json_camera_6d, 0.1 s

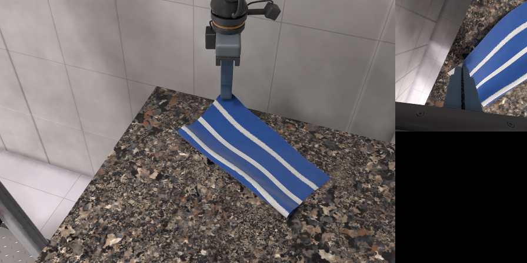R 64 -89 965, 2 70 71, -5 71 -70, 2. Camera 1601, 0 -70 -71
{"arm": {"position": [0.064, -0.089, 0.965], "rotation": [0.998, 0.024, -0.050, -0.052, 0.712, -0.700], "gripper": 0.002}}

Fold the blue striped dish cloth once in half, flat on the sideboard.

{"arm": {"position": [0.043, -0.082, 0.976], "rotation": [1.000, -0.001, -0.001, 0.000, 0.707, -0.708], "gripper": 0.001}}
